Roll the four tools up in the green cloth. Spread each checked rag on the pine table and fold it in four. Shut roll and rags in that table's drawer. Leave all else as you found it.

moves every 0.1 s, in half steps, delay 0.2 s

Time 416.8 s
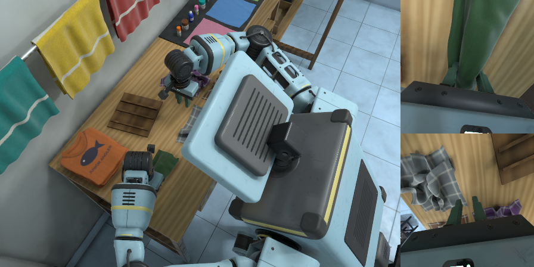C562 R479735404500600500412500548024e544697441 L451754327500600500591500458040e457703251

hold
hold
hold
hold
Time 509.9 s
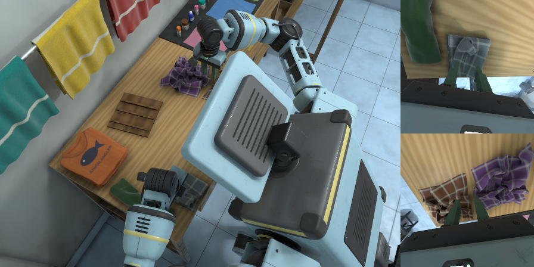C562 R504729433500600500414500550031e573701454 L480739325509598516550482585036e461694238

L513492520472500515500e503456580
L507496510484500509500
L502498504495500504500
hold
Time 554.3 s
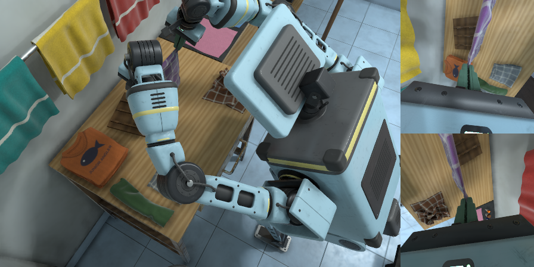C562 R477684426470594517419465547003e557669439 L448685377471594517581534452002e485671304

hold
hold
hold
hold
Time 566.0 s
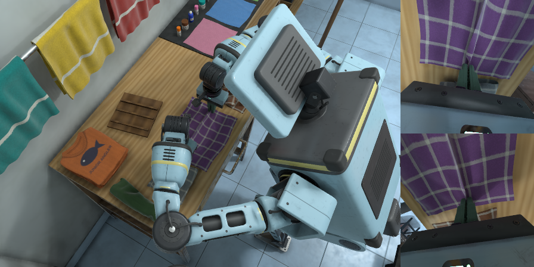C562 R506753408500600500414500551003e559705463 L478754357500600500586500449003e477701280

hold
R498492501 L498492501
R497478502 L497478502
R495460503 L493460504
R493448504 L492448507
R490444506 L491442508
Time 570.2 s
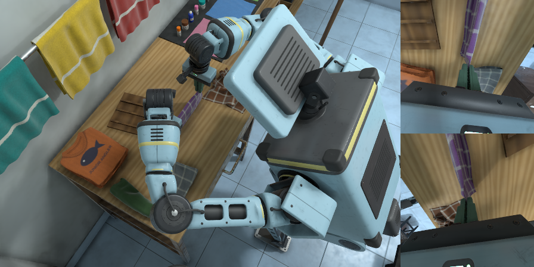C562 R497730413496600502414495551003e558692459 L469731363496600502586504449003e478691285

R559544466504500507500 L557544467504500507500
R557542467504500507500 L555542468504500507500
R552540470504500507500e504508507 L552542470504500507500
R545538474504500507500e503504505 L545540474504500507500e507512468
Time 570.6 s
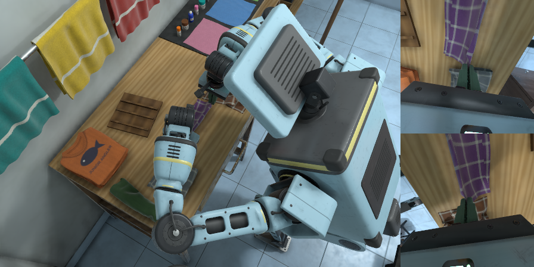C562 R511741404489599506414488550003e561696463 L483742355490599506585512449003e479696275

R538534478504500507500 L537534476504500507500e509502476
R531528482504500507500 L531528482504500507500
R526526485503500505500 L526526485503500505500
R519520489502500503500 L519518489502500503500
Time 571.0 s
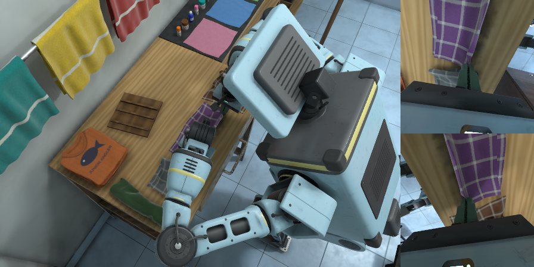C562 R520748399484598509415481550003e561698464 L491749349484598510584519450003e481698270

R514514492502500503500 L514514492502500503500
R510508494502500503500 L510510494502500503500
hold
R502502499
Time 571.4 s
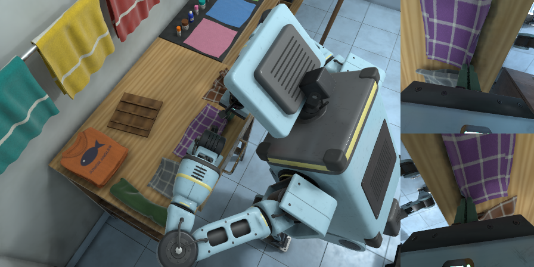C562 R523752397481598511416478550003e560699463 L495753347481598511584522450003e481700268

L500500500
hold
R500500500501500502513 L502500499500500500513
R503500498500500500500 L503502498
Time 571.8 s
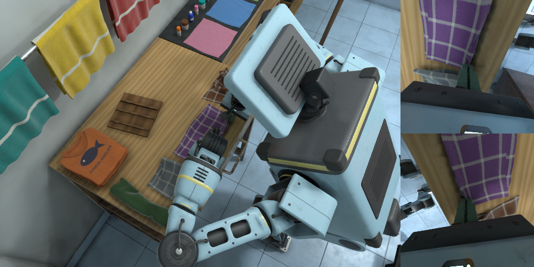C562 R523752397481598511416478550003e560699463 L495753347481598511584522450003e481700268

R509500495498500497517 L509502495499500498525
R512502493497500495500 L512502493498500497500
R514502492497500495500 L514500492497500495527
R514494492495500491500 L514494492494500490500
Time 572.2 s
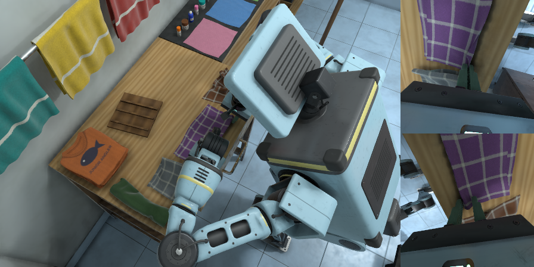C562 R524752397482598510416479550028e560699463 L496753346482598511584521450003e481700268

R514484492493500488504 L512484493492500486517
R510476494491500484500 L510474494491500484500
R509466495491500484500 L509468495491498484504
R506456503493500488500 L504462502493490488500
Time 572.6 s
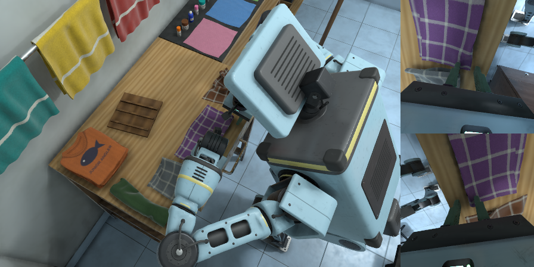C562 R528749395491599505414490551032e560699464 L499750345492600505586510449032e481699268

R503448510495500491500 L500458507495482491504
R503448517496500493500 L496460514496478493500
R503456524497500495503e519476512 L495468519497476495504e497476523
R503474528 L494484522498472497500e497480523
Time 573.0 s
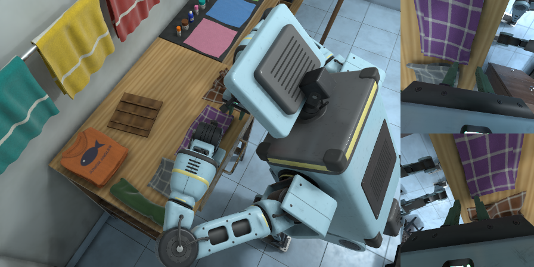C562 R529738396499600500414499551032e562696465 L499741346499600501591501459040e481695272

R505490532501496497500 L495496524500466500505e496486521
R508496537502494499500 L497502527500464500500
R509496543500496500500 L497502530500464500504
R511496547500496500500 L499504533502464499500
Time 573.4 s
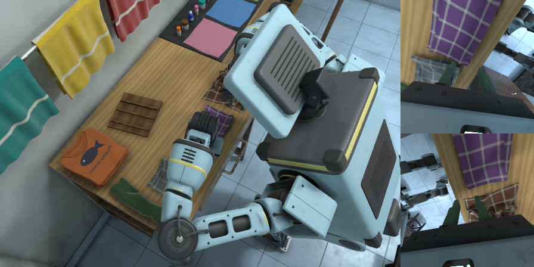C562 R530735402500600500413500549035e567694469 L499739351500600500598500479049e480691277

R512496551500496500500 L499504533502464499504
R514498555500496500500 L500504532500464500500
R516498558500494500500 L502504536500464500505
R517498560 L502506538500464500500e498484536
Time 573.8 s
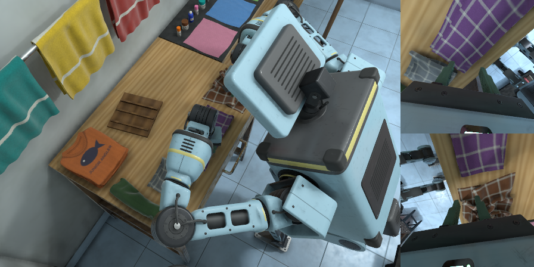C562 R532734413500600500411500546035e575696476 L498740358500600500600500507057e478690284

R515496561500496500500e552496530 L501506537500464500504e499486533
R516498558502496499500e552492525 L501504534500464500500
R515498556502496499500 L501504534500464500504
R515498554500494500500 L501504534501464502500
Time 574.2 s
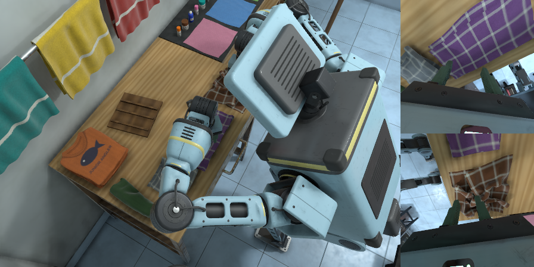C562 R536733428500600500410500543035e587697483 L499741366501600499593500537066e478687293

R514498552 L502506531500464500505
R514500547500496500500 L502504527502464499500
R511500542502496499500 L503504524502464499504
R509498534502496499500 L502502520500464500500
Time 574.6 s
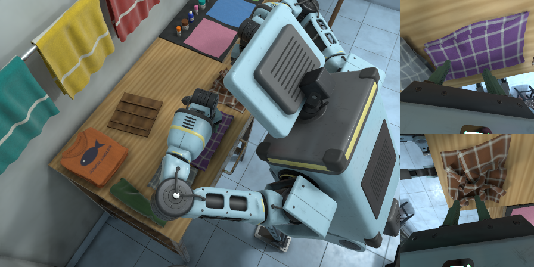C562 R539733439500600499408500540035e596699487 L499742373500600500579500562075e478686299

R507498528500496500500 L503502517500464500505e504488514
R505500520500496500500 L500502512500464500500
R503500512500496500500 L500502507500468500500
R501500506 L499500503500480500500
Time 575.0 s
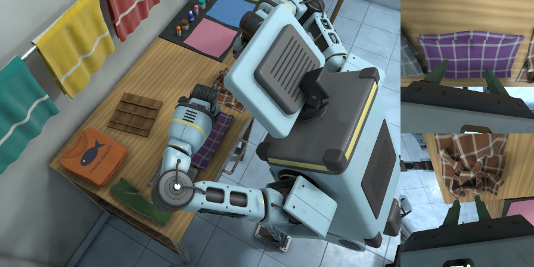C562 R541733445500600500407500537035e601700488 L499743377500600500561500579084e479684303

hold
hold
hold
L500508500500500500500
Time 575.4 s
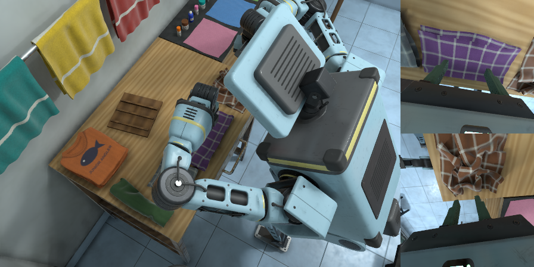C562 R541733446500600500407500536035e601700489 L499743377500600500551500586084e479684303

L501516502500498500500
L501526502500496500500
L501534502
L501538502500498500500
L499536503
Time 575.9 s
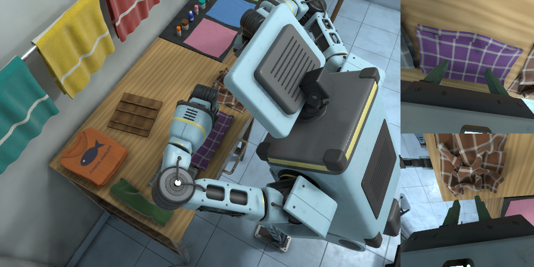C562 R541733446500600500407500536035e601700489 L499748378500600500549500587084e478687304

L499530503500496500500e498508504
L501520502
L501510502
hold
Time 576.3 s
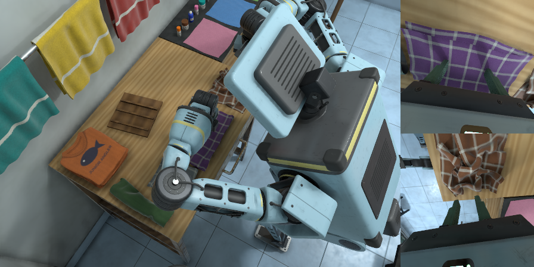C562 R541733446500600500407500536035e601701489 L499754378500600499548500588084e477689305

hold
L500506500502500499495
hold
L501506502500500500500
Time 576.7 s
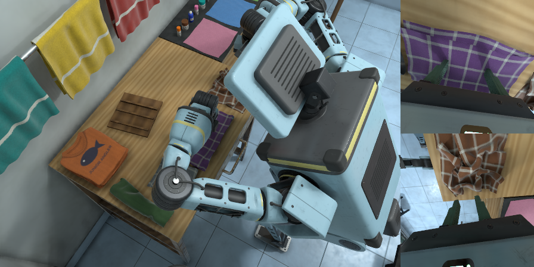C562 R541733446500600500407500536035e601701489 L499754378500600500547500588080e477689305

L501506502500500500497
hold
hold
L500506500500500500495
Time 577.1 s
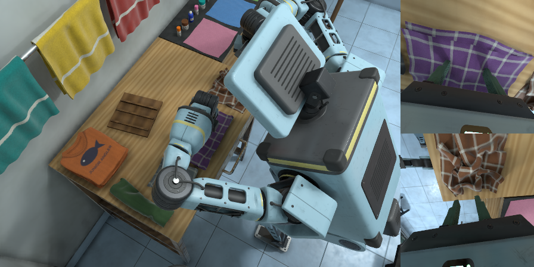C562 R541733446500600500407500536035e601701489 L499754378500600500548500588077e477689305

hold
L500506500502500499497
hold
hold
